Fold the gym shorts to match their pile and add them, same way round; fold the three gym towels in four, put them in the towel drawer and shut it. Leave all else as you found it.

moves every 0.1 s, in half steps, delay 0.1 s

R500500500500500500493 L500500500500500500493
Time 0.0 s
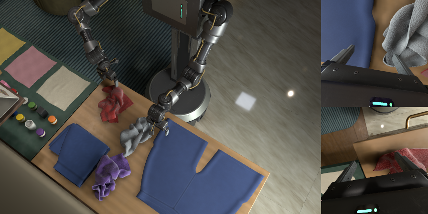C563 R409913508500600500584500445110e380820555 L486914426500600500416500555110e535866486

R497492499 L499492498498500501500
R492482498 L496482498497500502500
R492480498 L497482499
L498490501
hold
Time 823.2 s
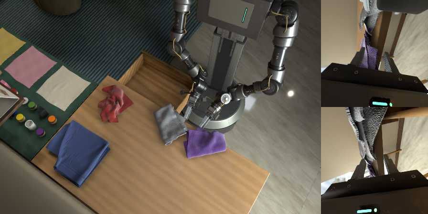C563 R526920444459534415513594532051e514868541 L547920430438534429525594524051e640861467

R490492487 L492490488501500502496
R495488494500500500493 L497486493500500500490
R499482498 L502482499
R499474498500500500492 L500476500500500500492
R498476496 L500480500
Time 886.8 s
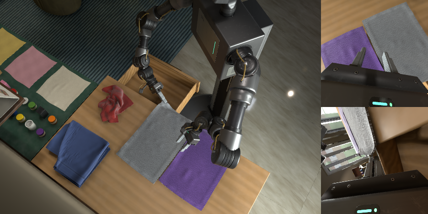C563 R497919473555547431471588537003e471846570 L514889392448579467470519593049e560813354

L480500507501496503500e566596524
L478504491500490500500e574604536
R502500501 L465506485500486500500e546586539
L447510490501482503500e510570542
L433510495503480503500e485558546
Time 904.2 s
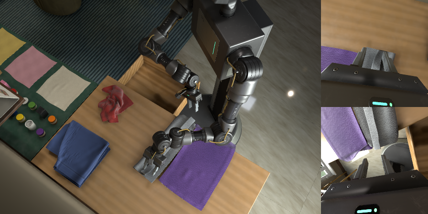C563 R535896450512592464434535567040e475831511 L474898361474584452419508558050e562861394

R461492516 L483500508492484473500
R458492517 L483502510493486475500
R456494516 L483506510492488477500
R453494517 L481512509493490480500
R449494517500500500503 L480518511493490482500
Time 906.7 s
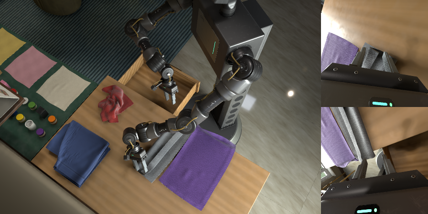C563 R505892460513592464434535567043e459825534 L464911364524575438421552533050e524845407

L513510490
L511506490
L513502490
L513498490502502501500
L513494490503502503500
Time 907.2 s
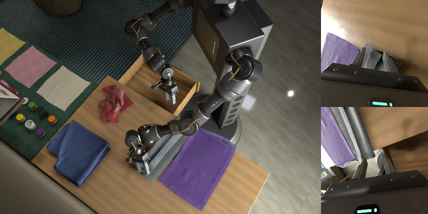C563 R505892460513592464434535567043e459825534 L468913362524575438421552533050e528847404

L511490490503502503500
L509490493504502506503
L509490493506504507500
L509490493508506508505
L512490492507506509500
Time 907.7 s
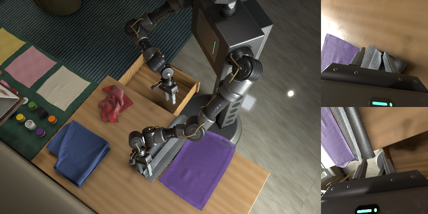C563 R505892460513592464434535567043e459825534 L470911360518578441420547537055e536850398

L512494492509506510500
L512498492509506510500
L510500491507504509503
L510500491507504509500
L511502494507506509500
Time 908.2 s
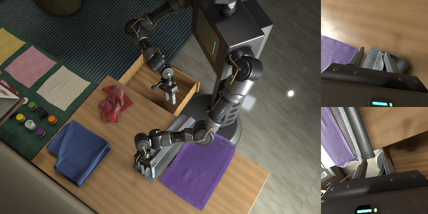C563 R505892460513592464434535567043e459825534 L473910358508584446418537544058e546854395

L512502492507506509500
L513504490507506509503
L512504492509506510500
L513506495509506510500
L511506494507504509500
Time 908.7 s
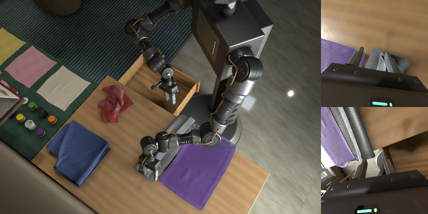C563 R505892460513592464434535567043e459825534 L476910355498588452418526551061e554859395

L512508492505504509500
L511510494507506509500
L511510494508506508504
L511510496506504507500
L510510498506504507500
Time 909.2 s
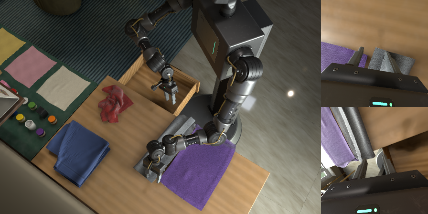C563 R505892460513592464434535567043e459825534 L480913353488590458419515556065e560863399

L509510499506504507500
L509508499504502506500
L506508501502502505500
L504506500
hold
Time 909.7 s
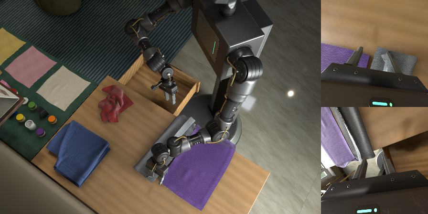C563 R505892460513592464434535567043e459825534 L481915353483591462420510559065e563866403

hold
hold
hold
hold
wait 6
L500500496
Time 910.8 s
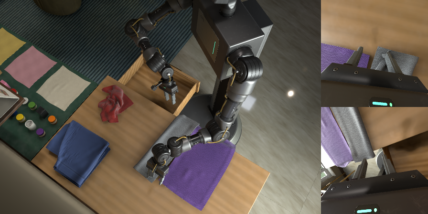C563 R505892460513592464434535567043e459825534 L481915353483591462420510559065e563866403

L499500491
L499500482
L499500478
L497496471
L498494469
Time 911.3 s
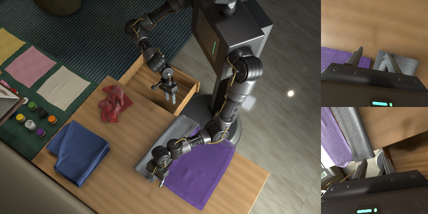C563 R505892460513592464434535567043e459825534 L481915348483591462420510559065e561865402

L498488473
L502484481
L504476491
L505470498500500500497
L506466501
